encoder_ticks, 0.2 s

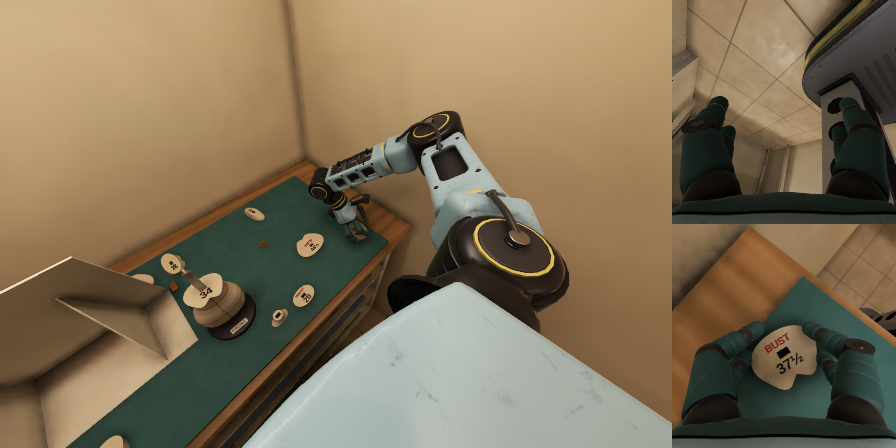R joints 88 59 -124 86 84 -88 -100, 371 -450 889, -43 -36 -83, -64 77 0, 38, tips 19 -27 130, 19 27 130, -19 44 131, -19 -44 131. L joints -7 20 -83 24 -85 21 -60, -78 289 505, -42 -12 -90, 62 -76 -19, 112, tips 19 66 131, 19 -66 131, -19 -66 131, -19 66 131. Torso joints 783. Base. Head -46 50. Camera 106 -56 1478, 44 -46 -77, -72 -70 0
3049,2718,639,3028,3008,1052,905,38,19,-27,130,19,27,130,-19,44,131,-19,-44,131,1965,2279,1107,2316,1080,2286,1367,112,19,66,131,19,-66,131,-19,-66,131,-19,66,131,783,0,0,2048,1528,2622

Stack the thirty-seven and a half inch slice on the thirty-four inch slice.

3070,2735,643,3050,3007,1029,904,35,19,-26,131,19,25,130,-19,31,130,-19,-31,130,1965,2279,1107,2316,1080,2285,1367,112,19,66,131,19,-66,131,-19,-66,131,-19,66,131,783,0,0,2048,1528,2622
